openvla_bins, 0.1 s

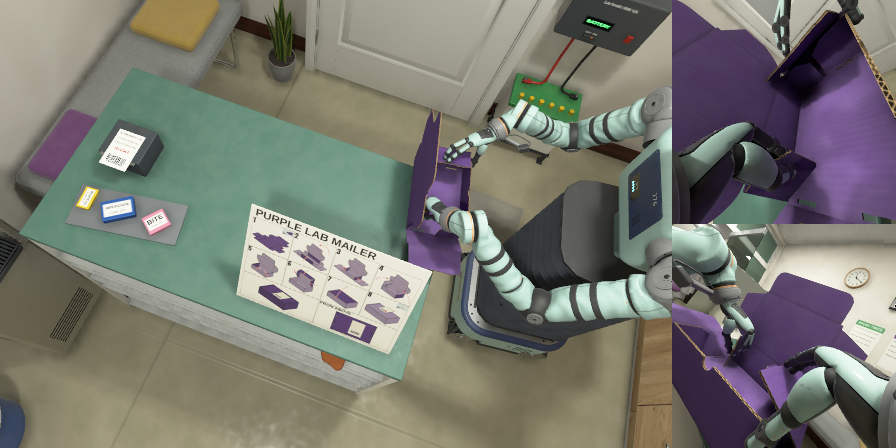R 352 -177 1332, -46 67 58, -83 -9 -55, 81, tips 14 -12 103, 18 89 104, 3 90 105. L 246 -24 1309, -25 32 91, 49 85 -17, 0, tips 13 -36 103, 18 -44 106, 4 -45 104. Base. Camera 2101, 8 -38 -92

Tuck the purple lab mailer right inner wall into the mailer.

128 128 128 128 129 128 254 127 129 128 128 128 128 128 128 128 128 128 128 128 128 128 0 128 128 128 128 128 128 128 128 128 128 128 128
